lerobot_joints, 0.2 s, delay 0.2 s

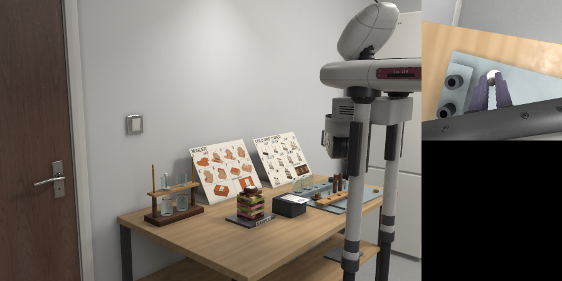R joints 51 84 93 38 101 62 155, 515 -741 882, 16 -37 -91, -92 -39 0, 12. Torso joints 682. Base. Camera -399 1339 1419, 69 -70 -17, -71 -70 -1
{"j1.pos": 51.1, "j2.pos": 84.5, "j3.pos": 93.0, "j4.pos": 37.5, "j5.pos": 100.8, "j6.pos": 61.8, "j7.pos": 155.1, "grip.pos": 11, "t1.pos": 681.8, "forward.pos": 0.0, "left.pos": 0.0, "turn_left.pos": 0.0}

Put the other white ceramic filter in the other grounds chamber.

{"j1.pos": 34.5, "j2.pos": 89.9, "j3.pos": 93.7, "j4.pos": 63.6, "j5.pos": 104.2, "j6.pos": 68.2, "j7.pos": 138.0, "grip.pos": 0, "t1.pos": 676.7, "forward.pos": -0.2, "left.pos": -0.2, "turn_left.pos": 0.0}
